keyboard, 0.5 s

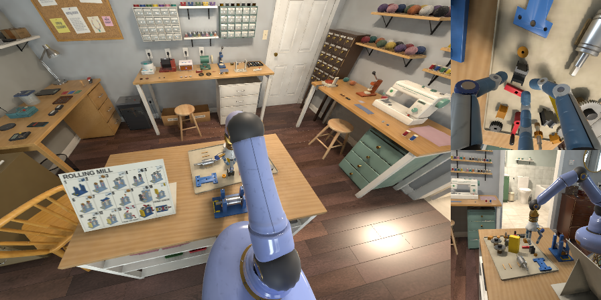R 30 698 562, -1 100 0, -7 0 100, 34, tips 0 -43 146, 13 8 146, -14 8 147. Base. Camera 784, 0 72 70, 100 0 0

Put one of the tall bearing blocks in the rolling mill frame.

> f35 q9 x1
